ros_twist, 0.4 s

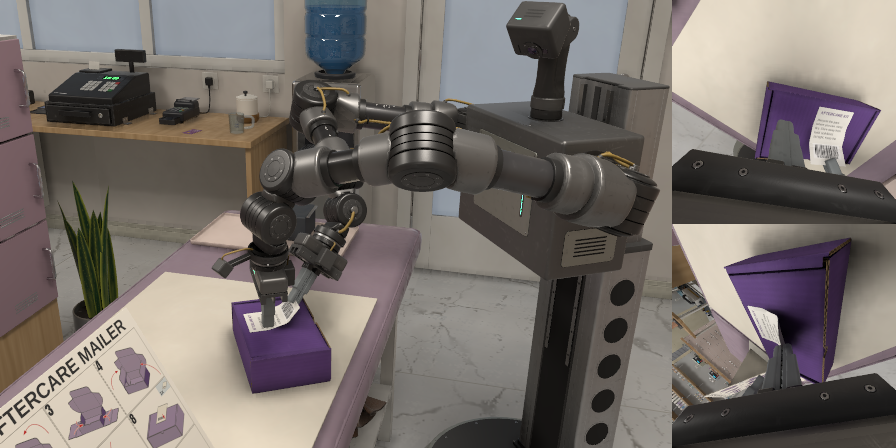R 561 -35 117, 61 33 -72, -77 0 -64, 0. L 639 77 140, 0 -14 -99, -2 -99 14, 0. Base. Camera 852 1138 736, -29 -89 -36, -95 30 1

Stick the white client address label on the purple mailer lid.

right_twist: {linear: {x: -0.003, y: -0.002, z: -0.014}, angular: {x: 0.00, y: 0.00, z: 0.00}}
right_gripper: {position: 0.000}
left_twist: {linear: {x: 0.008, y: -0.196, z: -0.039}, angular: {x: 0.00, y: 0.03, z: 0.02}}
left_gripper: {position: 0.000}
cmd_vel: {linear: {x: 0.000, y: 0.000}, angular: {z: 0.000}}
